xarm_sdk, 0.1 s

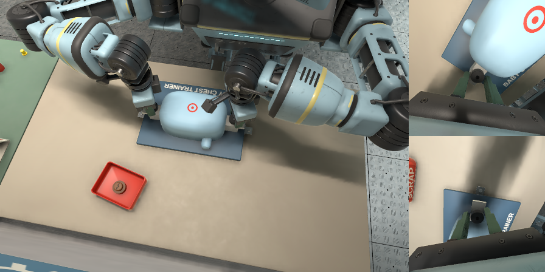R 356 -249 73, 0 0 -100, -92 -39 0, 34. L 354 -5 73, 0 1 -100, -92 -39 -1, 34. Base. Camera 692 -25 741, -37 -8 -92, -17 99 -2
right.set_servo_cartesian([356.4, -249.4, 73.3, -179.8, -0.1, -67.1])
right.set_gripper_position(265)
left.set_servo_cartesian([354.3, -4.9, 72.9, -179.6, 0.3, -66.9])
left.set_gripper_position(263)
base.move(0.0, 0.0, 0.0)

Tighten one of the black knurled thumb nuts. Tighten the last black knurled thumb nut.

right.set_servo_cartesian([358.3, -248.2, 73.3, -179.8, -0.1, -47.6])
left.set_servo_cartesian([352.4, -6.0, 72.9, -179.6, 0.3, -47.4])
base.move(0.1, 0.0, 0.0)
